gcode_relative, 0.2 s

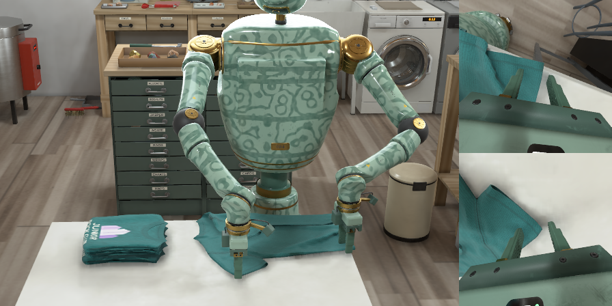R 540 -154 803, 0 0 -100, 100 -2 0, 48. L 408 175 798, -1 1 -100, 99 16 -1, 46. Base. Camera 2105 -240 1803, -92 4 -38, 4 100 1

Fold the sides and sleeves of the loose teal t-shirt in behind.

T1 G91 G1 X-0.4 Y0.0 Z-5.8
T2 G91 G1 X-0.3 Y0.1 Z-5.6
